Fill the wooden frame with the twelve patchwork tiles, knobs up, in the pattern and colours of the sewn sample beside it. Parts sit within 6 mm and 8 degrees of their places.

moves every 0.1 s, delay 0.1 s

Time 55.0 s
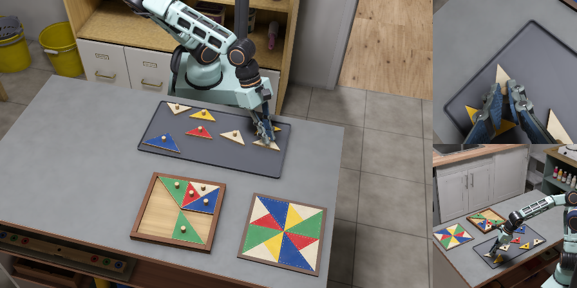C549 R538758484531589467427500432011e443677552

R500497500
R500492500
R500487500
R498484500500501500500
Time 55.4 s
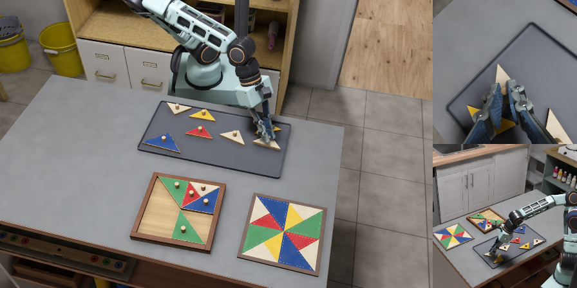C549 R538755484531589467427500432011e443677553

R494481497500503500500
R489481493500506500500
R481484488500510500500
R473488484500513500500
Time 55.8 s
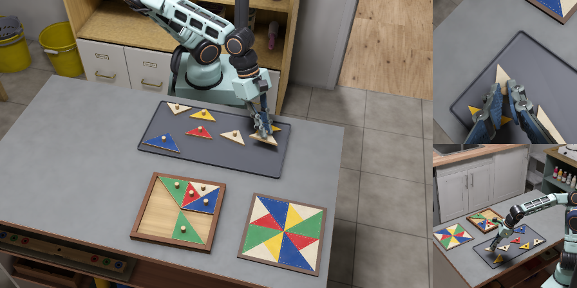C549 R534747482528589465422500437011e442676555

R467493482500516500500
R466497481500517500500
R466500480500518501500
R466500480500518501500
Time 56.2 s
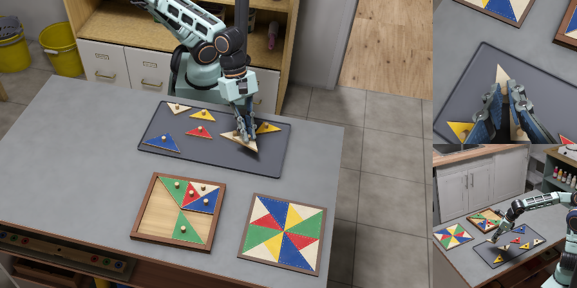C549 R520745474520590460409501458011e442674561

R466500480500518500500
R466500480500517500500
R466500480499517501500e513492505
R466500480499518501500e515491503
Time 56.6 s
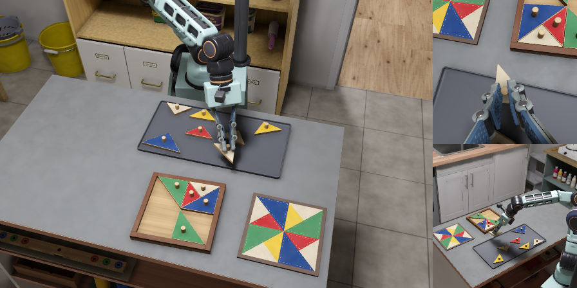C549 R505745465508590457401501483011e445672563

R466499480500518500500e513494499
R465499480500517500500e511496495
R466499480499517501500e509498493
R466500480499517501500e508500489
